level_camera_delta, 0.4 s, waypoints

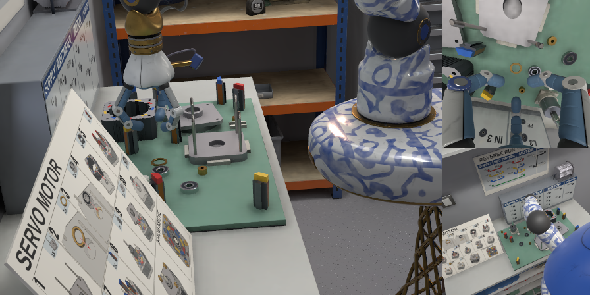R -149 496 1139, 1 100 0, -22 0 -97, 42, tips 0 -29 132, 25 14 132, -25 14 132. Base. Camera 583, -2 43 90, 100 5 0

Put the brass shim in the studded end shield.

R501575500500498501501t500500500i500500500m500500500
